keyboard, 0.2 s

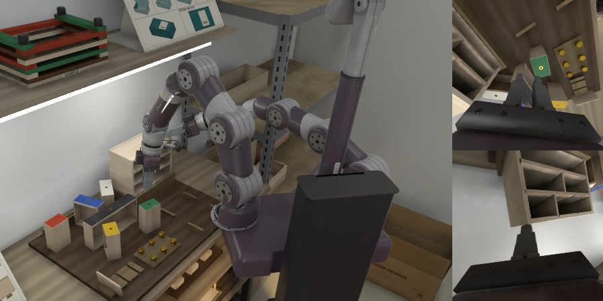R -150 807 1454, -90 43 4, -5 0 -100, 0. L -191 860 1204, -12 99 -2, 27 2 -96, 22. Base. Camera 1042, 4 51 86, 100 -8 0

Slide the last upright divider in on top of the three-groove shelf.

L> a6 f2 s22 q8
